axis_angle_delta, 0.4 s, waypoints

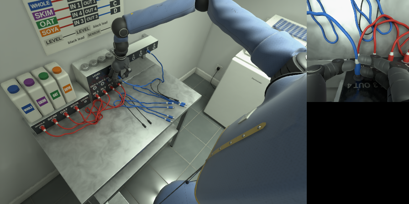R 834 -195 100, 8 -1 -100, 23 97 1, 7, tips 0 -17 159, 15 9 161, -15 16 160. Base. Camera 244 391 898, 31 -55 -77, -80 -59 10

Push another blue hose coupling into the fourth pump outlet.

position: 1.2 -0.1 0.1; rotation: -0.06 0.04 1.00 2.5; gripper: 0.0; thumb: 0.0 0.8 -0.4; index: 0.0 -0.7 -0.4; middle: 0.0 -0.6 -0.3
base: 0.0 0.0 0.0
